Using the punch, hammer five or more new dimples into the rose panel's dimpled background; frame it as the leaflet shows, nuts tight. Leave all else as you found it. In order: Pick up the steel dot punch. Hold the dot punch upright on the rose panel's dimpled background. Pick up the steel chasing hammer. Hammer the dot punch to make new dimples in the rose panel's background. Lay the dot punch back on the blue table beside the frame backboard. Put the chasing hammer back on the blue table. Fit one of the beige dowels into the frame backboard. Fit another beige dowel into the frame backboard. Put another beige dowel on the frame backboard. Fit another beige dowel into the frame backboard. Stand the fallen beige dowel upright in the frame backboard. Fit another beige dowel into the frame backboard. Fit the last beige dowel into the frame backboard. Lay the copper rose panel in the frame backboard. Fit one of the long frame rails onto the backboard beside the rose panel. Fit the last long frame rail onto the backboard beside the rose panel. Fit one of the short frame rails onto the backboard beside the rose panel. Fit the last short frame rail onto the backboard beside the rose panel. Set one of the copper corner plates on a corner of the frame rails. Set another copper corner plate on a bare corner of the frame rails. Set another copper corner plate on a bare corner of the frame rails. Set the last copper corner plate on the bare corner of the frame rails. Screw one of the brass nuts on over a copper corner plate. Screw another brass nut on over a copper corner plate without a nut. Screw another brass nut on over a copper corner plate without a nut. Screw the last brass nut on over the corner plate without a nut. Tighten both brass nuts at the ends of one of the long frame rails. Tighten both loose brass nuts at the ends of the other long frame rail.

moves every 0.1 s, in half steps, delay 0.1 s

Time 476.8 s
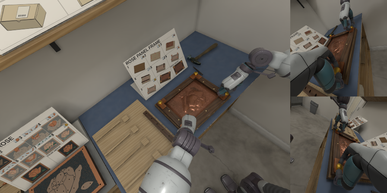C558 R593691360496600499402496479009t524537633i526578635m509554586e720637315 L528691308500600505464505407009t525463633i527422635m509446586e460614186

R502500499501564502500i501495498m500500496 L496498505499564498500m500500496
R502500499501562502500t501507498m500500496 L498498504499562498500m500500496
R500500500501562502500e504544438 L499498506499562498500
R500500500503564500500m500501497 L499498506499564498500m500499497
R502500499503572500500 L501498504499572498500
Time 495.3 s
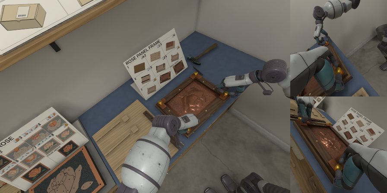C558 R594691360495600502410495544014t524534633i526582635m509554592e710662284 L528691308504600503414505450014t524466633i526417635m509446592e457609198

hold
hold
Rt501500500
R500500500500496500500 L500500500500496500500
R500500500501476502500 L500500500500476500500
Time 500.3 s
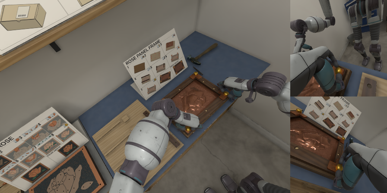C558 R594691360499600505435495576014t524534632i526581635m509555582e710663281 L529691308504600500401504487015t525467633i526419635m509445579e458611207

R500498503498420504500m500499505 L497498500503418498500m500500507
R501498504497428502500i499501500m500499504e545428589 L499500498503428498500m500500507e497500428
R500498503497434502500 L499498498503436498500t500499501m500500507e509520434
R498498501497438502500 L499500498503438498500m500501506
R498500501498438501500m500500501 L498500497503436500500
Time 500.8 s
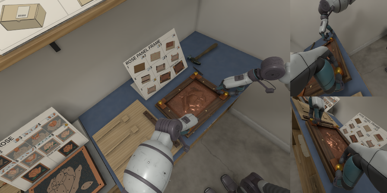C558 R594691360496600502402496517014t524534633i526582635m509554589e721645304 L528691309503600503432504427015t524467633i526418635m509446590e459613190

R498500501498436501500m500500502 L500498497503436500500
R498500501498436501500m500500502 L500500497503436500500
R497500500497432500500m500500502e453494551 L500500500501434502500
R497500500497422500500 L500500500501424502500
R496500498499412498500i500500501m500500501 L499500498501412502500
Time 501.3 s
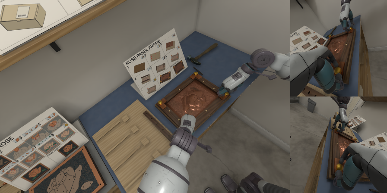C558 R594691359496600499410496457014t524534633i526583635m509554591e711641318 L528691308501600504486505401014t524466634i526418635m509446592e467627181

R496498501499402498500m500500501 L499498498502402503500
R496498498499394498500 L500498497502392503500
R497498500499416498500i500497500 L500500497502414503500i500503501e589594534
R497498500499458498500i500495500 L502500499500456503500i501504501m500500501
R500498500499516498500i500498500 L501498502498516504500i501505500
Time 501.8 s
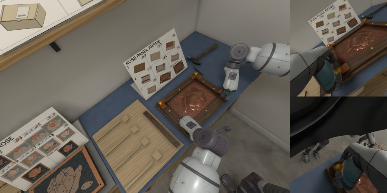C558 R593691359498600496468495405013t524534633i526581636m509554592e693638332 L527691308498600506562506422013t524466634i526419635m509446592e487650184

R502500499500572497500t500503499i500498499m500500499 L501500502500574503500t500498499i500500499
R503500500499598498500t501506499i501496498m500500497 L498498501501598502500t500496498i500501498m500500498e403390469
R504500502498596501500t501508498i501494497m500499496 L497498500500596500500t500494498i500503498m500501496
R502500503500590503500m500500496 L498500501500590497500
R501500502501580502500m500500496 L500500503500580497500t500495499i501505499m500500496
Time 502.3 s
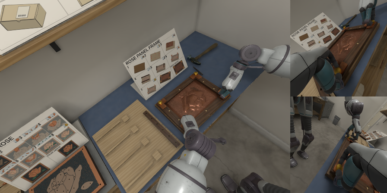C558 R593691359497600497416496446008t524537633i526578634m509554589e711640319 L528691308498600505499505400009t524464632i526421634m509447590e467627181

R501500502501570502500m500500496e553510444 L497500502500570497500t500495499m500500496
R501502502502566503500m500500496 L497500502499566496500i501505499m500500496
R502502499502564503500m500500496 L498500504499564496500t500495498m500500496
R502502499501564502500 L498500504499564498500t500494498m500500496
R502502499501564502500i501496499m500500496e507538435 L498500504499564498500m500500496
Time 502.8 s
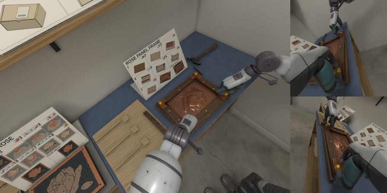C558 R594691360496600500400496507008t524537633i526578634m509554583e721644305 L528691308502600505439505421008t524463633i527422635m509447584e458612190

R500502500501564502500 L498500504499564498500
R502502499502570499500 L500500503499570498500m500499497
R500502497502580499500t501506498i500495499m500502499e447582400 L501500504499578498500
R499502498502586499500 L502500503497584500500
R500502497502590499500 L502500503497590500500m500498499
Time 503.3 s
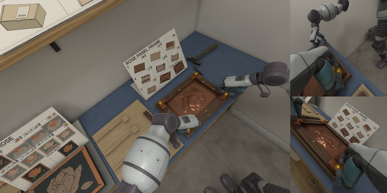C558 R594691360496600503427495568009t523537633i526578635m509555579e711662282 L528691308504600503403505475009t524463633i527422635m509446579e459611207

R500502497503594498500 L502500503497596500500
R500502497503598498500 L504500502498598501500e528498613
R500502497500600497500 L504500502497598502500
R499502498500602497500 L506500501497602502500
R499502498500608497500e323526458 L504500499498610504500e538486609
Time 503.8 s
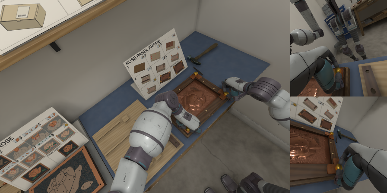C558 R595691359499600505507495600009t523537633i526577635m509556579e673679258 L529691308505600499420505560010t524463633i527422635m509444579e466612233

R498502497499598496500t501504499i500497499 L504500499498598504500t500496499i500503499
R498502497501558494500t500501500i500499500 L503500500497556502500t500499500i500501500
R498502501501502494500t501500500i500501500 L503500500497502502500t500501500i500499500
R501502502500440497500t500499500i500501500e596498519 L503500500498440501500i500499500e483508460
R502502503500400500500t500499500i500501500 L501500502500400500500t500501500i500499500
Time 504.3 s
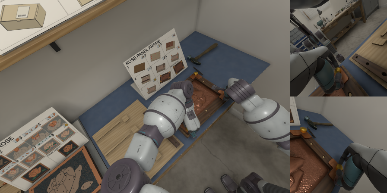C558 R594691359502600505549495587010t523536633i526578635m509556579e661680256 L529691308502600496454504588011t524464633i526421635m509444579e469611241

R502500503500390500500t500498500i500501500e677474546 L498500501500392500500t500501500i500499500
R502498503501394502500t500497500i500502500 L497500502502394499500t500502500i500498500
R501498504500398503500i500502500 L497498502502398496500e467500388
R500500503498402504500 L496500501502402496500t500502500
R500496503498406504500t500501500m500499506 L496500501503406498500
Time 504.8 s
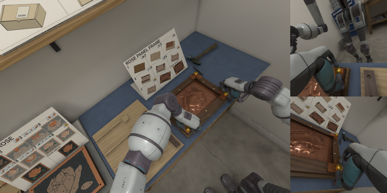C558 R594691360500600505456495589015t524533633i526581635m509556579e703668275 L529691309504600499401504511015t524467633i526419635m509444579e460612214

R500498503498410504500i499501500m500498509 L496500498503412498500t500499500i499499500m500501504
R500498503498420504500m500498509 L498498497503420498500t500499500m500502508e485484419
R501498504498450504500i500501500m500500507 L499498498503450498500m500502509
Rm500501505 L500498500503482498500m500501509
hold
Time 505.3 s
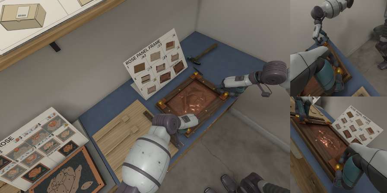C558 R594691360497600504411495545014t524534633i526583635m509554590e720651295 L528691309504600502414505450014t524467633i526418635m509446587e457610198

hold
hold
Rt501500500 Lm500499501
R499500498500486500500 L500502500500486500500
R499500498500460500500 L499502498500462500500e501506467
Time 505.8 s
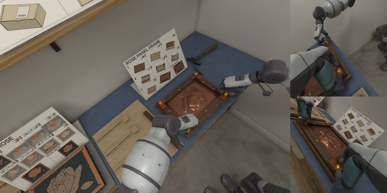C558 R594691360496600503410495544015t524534633i526583635m509555592e720650296 L528691309504600503414505448015t524467633i526418635m509446592e457610197

R498500501500444500500 L499502498500444500500e509520449
R498500501498438501500 L499500498500438500500m500500501
R498498501498438501500 L499498498501438502500
R498502501497436500500e475480553 L500502497501438502500
R498502501497436500500 L500502497503436500500e534558455
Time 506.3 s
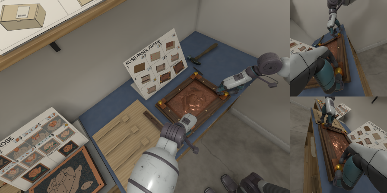C558 R594691360495600501400496492015t524534633i526583635m509555592e720640312 L528691308502600504452504413015t524467633i526418635m509445593e461616185

R497500500498432501500 L499500498503432500500
R497498500500422500500 L499498498501422502500
R496500498499412498500 L499500498501412502500
R496500498499402498500 L499500498501402502500
R496500498499394498500i500499500 L500500497500392503500t500499500i500501500e602618532
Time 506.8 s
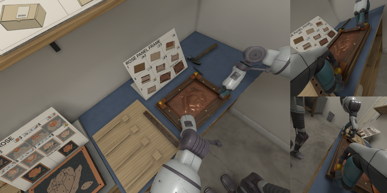C558 R593691359496600497431495428015t524534633i526583635m509555592e703638327 L527691308500600505522505402015t524467633i526418635m509445593e477639179

R497498500500418497500i500496500 L500500497501418504500t500496500i500504500
R498498501499462496500i500495500 L502500499499462506500t500495500i501505500
R500500500498524497500i500498500 L500500500498524504500t500500499i500501500
R500500500499580498500t500503499i500499499 L500502503500580503500t501498499i500501499m500500498e417416471
R504500502500602500500t500505499i501498498m500500497 L498500501501602502500t501496498i501502498m500501496
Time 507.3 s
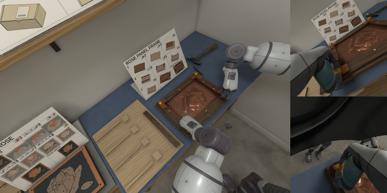C558 R593691359498600496454495411013t525534633i526579635m509555592e699638329 L528691308497600505549506413012t524465633i526421635m509445593e480643181

R504500502500598500500t500507498i501495498m500499496 L498500501500598500500t501494498i501504498
R502498503501590502500 L498500501499590498500m500500496
R501500502501580504500t501505499m500500496 L497500502500580497500t500495499i501505499m500500496
R503500500501570504500t501505499i500496499m500500496e553508444 L497500502499570496500m500500496
R503502500501566502500m500500496 L497500502499566496500m500500496
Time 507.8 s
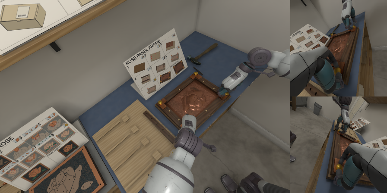C558 R594691360496600499403496475009t524537633i527578634m509554587e719639315 L528691308500600506468505406009t525463633i527422635m509446587e462619183

R502502499501566502500t501506498i501495498m500500496 L496500505499566498500t499494498i500506498m500500496
R502502499501564502500m500500496 L498500504499564498500m500500496
R502502499501564502500e507542435 L498500504499564498500m500500496
R500502500501566502500m500501497 L498500504499566498500m500499497
R500502497503574500500 L499500506499574498500
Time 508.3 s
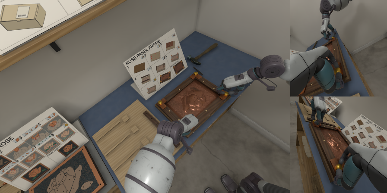C558 R594691360495600501406495534008t524538633i527578635m509554581e722647299 L528691308503600504420505440009t525463633i526422635m509446580e458611196

R502502499502580499500 L501500504497582500500
R500502500502586499500e415596391 L501500504497586500500
R499502498502592499500 L501500504497590500500
R500502497502596499500 L502500503498596501500e523500609
R500502497500600497500 L504500502498600501500
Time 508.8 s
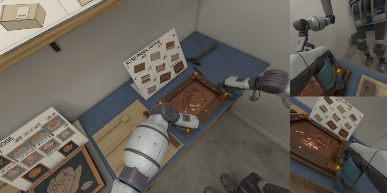C558 R595691360497600504458495591009t524537633i527578634m509555580e699671272 L529691308505600501401505514010t525463633i526422635m509445579e462613218

R500502497502604496500e337558426 L504500502497604502500
R500502497502610496500 L506500501497608502500
R498502497500612497500i500496499m500501499e321524462 L506500501497612502500i501505498m500499499e539482608
R498502497499582496500t500503500i500498500m500500499 L504500502497584502500t500497499i501502499
R497502500501538494500t499500500i500501500m500499500 L504500502497538502500t500499500i500499500m500501500
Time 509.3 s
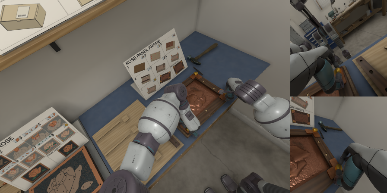C558 R595691358501600505551496586009t524537633i526578635m509556579e658680258 L529691308503600497455504589010t525464633i526422635m509444579e470610244

R501504502500476497500t500499500m500499501 L503500500498476501500t500501500m500501501
R502502503500420497500t501499500i500501500e627492521 L501500502500420500500t500502500i500499500
R502500503502394499500t501498500i500501500 L498500501500394500500t500502500i500499500
R502500503501392502500t500498500i500502500e676460555 L498498501500392500500t500502500i499498500e463506398
R502500503500396503500t499498500 L498500501502396499500t500502500
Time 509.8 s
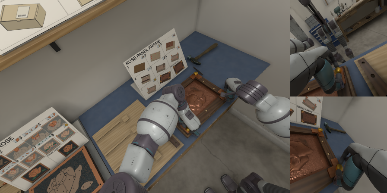C558 R595691359502600506503494600012t524535633i526580635m509555580e686676266 L529691308503600497418504557013t525466633i526420635m509445579e465613228

R501498504500398503500i500502500 L497500502502400496500t500502500
R500498503498402504500m500500504 L496500501502404496500e474496393
R498498501498408504500m500499506 L494500499503410498500i500499500m500500502
R500498503498414504500m500499507 L496500498503414498500t500499500m500501507
R500498503498418504500i499501500m500500507 L497498500503418498500m500501509
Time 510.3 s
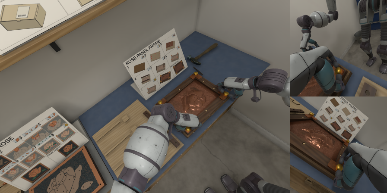C558 R594691360498600505423496564014t524533633i526582635m509554584e718654292 L528691309504600501404504471016t525468633i526418635m509445581e458612202

R500498503498426504500m500500506 L499498498503426498500m500501509
R500498503497434502500t501500500e519438573 L499500498504434499500m500500506e508516432
R498500501497436502500m500500503 L500502497503436500500m500499504
R497500500497436502500 L499500496502436499500
R498500501498436501500 L499498498503436500500
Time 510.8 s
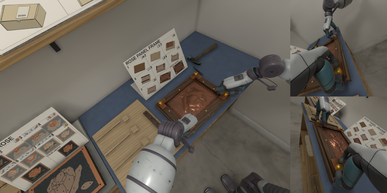C558 R594691360496600502400496504015t524533633i526583635m509554592e723638312 L528691308503600503442504419015t524467633i526418635m509446592e460615187

R498500501497434500500 L499500498503436500500
R497500500497430500500e445500547 L500502497501430502500
R497498500497420500500 L500500497501420502500
R497500500499410498500 L499500498502410503500
R494498499499400498500 L500500500502400503500
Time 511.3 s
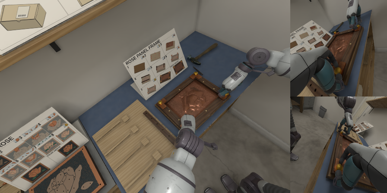C558 R594691359496600498420495440015t524533633i526583635m509554593e708637325 L528691308501600505506505400015t524467633i526418635m509445592e473634179

R496500498499394498500t500501500 L500500497500394503500i500501500
R497498500499422498500t500504500i501496500 L500500497500422503500t500496500i501505500
Rt500505500 Lt500495500
R500500500499530496500i501496500 L500500500499530506500t499500500i500501500
R502500499499584498500t500498500i499500500 L501502502499584506500t500499499i500500499m500500499e412408471
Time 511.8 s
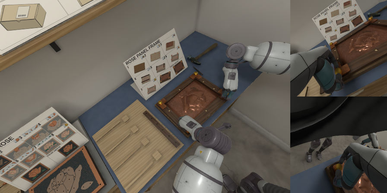C558 R593691359498600496467495406010t524536633i526580635m509554593e696636333 L528691308498600505560505421011t524465633i526422636m509445592e486649182

R503500500500602500500t500501499i500499499m500500499 L498500501501602502500t500497499i500503498m500500496
R504500502501598502500t501504498i500497498m500499496 L497498500500598497500t501494498i501505497
R503502500500588503500t501505498i501495498 L498502501498590497500m500500496
R501500502501578504500t501505499i501495499m500500496 L498502501499578496500t500495499i501506499m500500496
R501500502502570503500t501505499m500500496 L497500502500570497500i501505499m500500496
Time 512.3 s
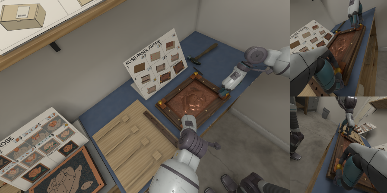C558 R593691360497600498407496464008t524537632i526578634m509553589e717636318 L528691308499600505479505402010t525464633i527422634m509445588e465623181

R503500500501566502500m500500496 L497500502500566497500m500500496
R503500500501566502500t500506499i500495499m500500496 L497502502499564498500t500495498m500500496
R502502499501564502500m500500496e523530443 L498502504499564498500m500500496
R502502499501564502500m500500496 L498502504499564498500
R500502500501566502500 L500502503499568498500m500499497
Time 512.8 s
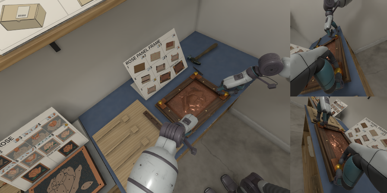C558 R594691360496600501403496524008t523537633i526578635m509554583e724642305 L528691308502600505427505432009t525464633i527422635m509445581e458612193

R500502500503576500500m500501497e469578411 L500502503499576498500
R502502499503584500500 L501502504497584500500
R502502499502590499500 L502502503497590500500
R502504499502594499500t502505498i501494497m500502499 L502500503497594500500
R502504499502598499500 L504500502498598501500e526500610
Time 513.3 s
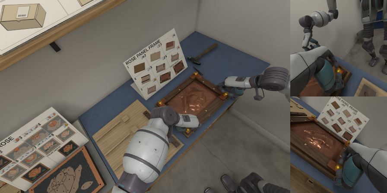C558 R595691360497600504445495584008t523537633i526578635m509555579e707665280 L529691308505600501400505500010t525464633i527422635m509444579e461614214

R500502497500600497500 L504502502498602501500
R500502497502604496500 L503502500498604501500
R499504496502610496500e324546445 L504502499497610502500t499494498i500506498e535486613
R498502497499608496500t501505499i501496499 L504500499497610502500t499495499i500505499
R498502497499574496500t500502500i500499500 L504500502497574502500t499498500i500501500
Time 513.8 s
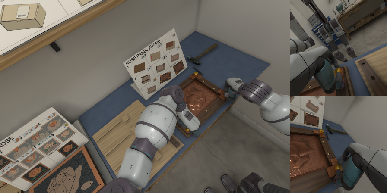C558 R595691359500600505538495592010t524536633i526577634m509556578e664680261 L529691308504600498443504582010t525464633i526423635m509444579e469612241

R499502498502528496500t501500500i500501500 Lt500500499i500499500
R501504502500464497500t501499500e558496512 L503502500498466501500t500501500
R501504504500412497500i500501500 L501502502498412501500t500502500i500499500
R502502503502392499500t501498500i500501500e675468543 L498500501500392500500t500502500i500498500e465512404
R501500502501392502500t500497500i499503500 L497500502502392499500t500503500i500497500
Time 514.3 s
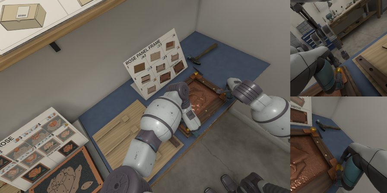C558 R595691359502600505519494598012t524535633i526578634m509556578e681677266 L529691308502600497428504569012t525465633i526421635m509444579e466613233

R500498503500396503500 L496500501500396497500t501502500
R500500503498400504500 L497500500502400496500t500501500i500498500m500501504e471498390
R500498503498404504500t500501500i500502500m500499506 L496498501503404498500t500499500m500500507
R500498503498408504500m500500507 L496500501503408498500m500500507
R500500503498410504500i500501501m500500507 L496502498503412498500m500500507
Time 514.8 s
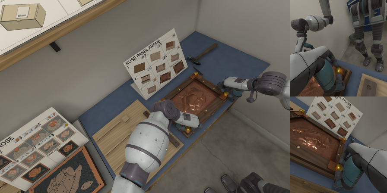C558 R594691360499600505433495574015t524533633i526582634m509555582e717656290 L529691309504600500402503483015t525467633i526418635m509445584e459613205

R500498503498438504500m500500507 L499498498503438498500t499500501m500501506
R502496503498474504500m500499506 Lm500501505
Rm500499505 L500500500503494498500
hold
Rm500500502
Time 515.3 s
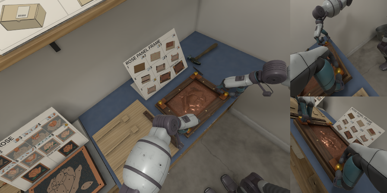C558 R594691360496600503411495545015t524533633i526582635m509555592e723646300 L528691309505600503414505449015t524467634i526418635m509446592e458612197

hold
Lm500500501
L499502498
L499504498
hold
hold
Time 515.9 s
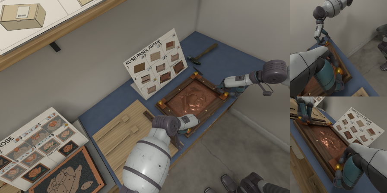C558 R594691360496600503411495545015t524533633i526582635m509555593e724646300 L528691309505600503414506449014t524467634i526418635m509446593e458612197

R498502501500472500500 L500500500498474501500i499500500
R497502500500446500500 L500500500498448501500e505512456
R500498503500438500500 L499500498501438502500
R500502500497436500500e487466557 L498502497501436502500
R497500502497434500500 L498498497501436502500e522538452
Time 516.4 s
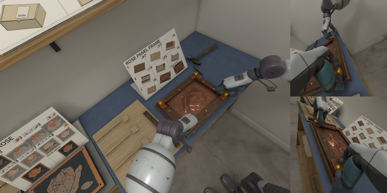C558 R594691360496600502401495509015t524533633i526582635m509555593e724636312 L528692308502600503438504422014t524467634i526418635m509446593e460615188

R497500500498434501500 L500500497501434502500
R497498500498434501500 L500500500503432500500
R497500500499424498500 L500498500503424500500
R497500500499414498500 L499500498502414503500
R496500498499404498500 L499502498502404503500
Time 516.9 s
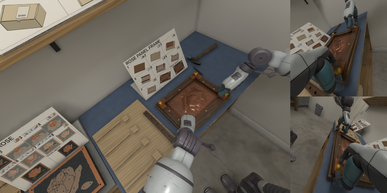C558 R593691359496600499416496446015t524533633i526582635m509555593e711635325 L528691308501600504499504400014t524467634i526418635m509446593e472633179

R496500498499394498500 L499500498501394504500e602616524
R497498500499408498500t500503500i500497500 L500498497501408504500t500497500i500503500
R497498500498448497500t500501500i500495500 L502498499501448504500t500495500i501505500
R500500500499504496500i500498500 L502500499500504503500
R500500500500566497500t500502499i500499499m500499499 L500500503500564503500t500499499i500500499e429430478
